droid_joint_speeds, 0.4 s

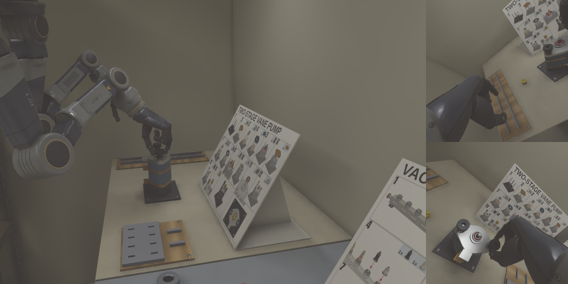R joints -9 23 -46 96 -14 -89 52, 437 43 1006, 0 0 -100, 100 0 0, 11, tips 15 29 124, 16 66 125, 7 45 63, -10 43 56, -22 42 51. L joints 70 -1 -24 126 26 -96 -36, 342 345 1053, 1 0 -100, -100 -1 -1, 28, tips 15 -17 124, 15 -76 125, 7 -43 74, -10 -40 66, -21 -39 60. Torso joints 751. Base. Camera 379 -959 1308, 21 94 -27, 97 -22 -2

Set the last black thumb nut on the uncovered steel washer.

[0.00, 0.00, 0.00, 0.00, 0.00, 0.00, 0.00, 0.86, -0.005, -0.036, 0.008, -0.004, 0.035, 0.009, 0.000, 0.000, 0.000, 0.000, 0.000, 0.000, 0.000, 0.000, 0.000, 0.00, 0.00, 0.00, 0.00, 0.00, 0.00, 0.00, 0.71, 0.000, 0.000, 0.000, 0.000, 0.000, 0.000, 0.000, 0.000, 0.000, 0.000, 0.000, 0.000, 0.000, 0.000, 0.000, 0.000, 0.000, 0.000, 0.000]
